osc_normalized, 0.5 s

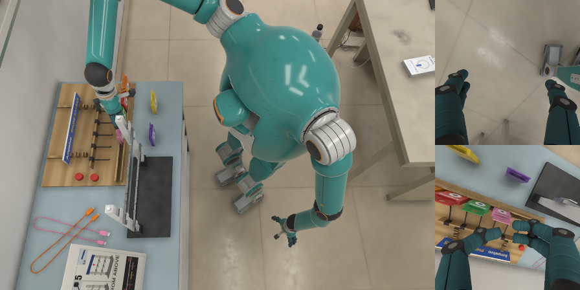R 454 -236 955, 5 6 -100, 10 99 6, 15, tips 0 -18 130, 12 15 130, -12 15 131. L 30 364 352, 0 0 -100, 2 -100 0, 126, tips 0 75 145, 12 -74 147, -12 -74 147. Base. Camera 452 364 1916, -23 -33 -92, -85 53 3

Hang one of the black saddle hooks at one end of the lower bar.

[0.552, 0.171, -0.369, 0.035, 0.009, -0.504, 0.77, 0.000, 0.014, 0.006, 0.000, 0.006, 0.012, 0.000, 0.012, 0.006, 0.000, 0.000, 0.000, 0.000, 0.000, 0.000, -1.00, 0.000, 0.000, 0.000, 0.000, 0.000, 0.000, 0.000, 0.000, 0.000, 0.000, 0.000, 0.000]
